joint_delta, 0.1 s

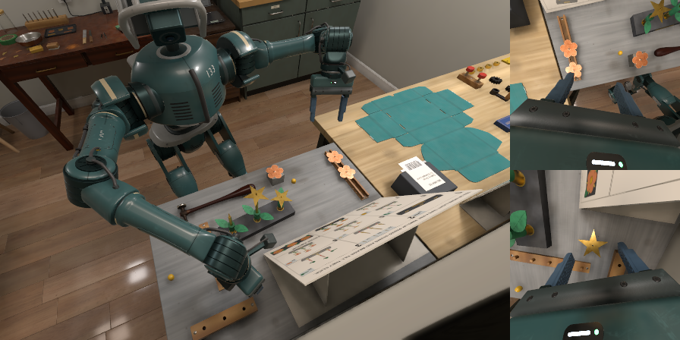R joints 105 24 -118 57 -58 77 -71, 599 -183 60, -2 15 -99, 99 14 0, 80. L joints 95 70 -67 116 -79 93 9, 420 272 193, 28 -23 -93, -64 -77 0, 74. Torso joints 288. Base. Camera 749 -252 694, -49 36 -79, 62 78 -2

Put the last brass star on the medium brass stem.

R498499500499498496500500 L498501498501498500500500 B500500500
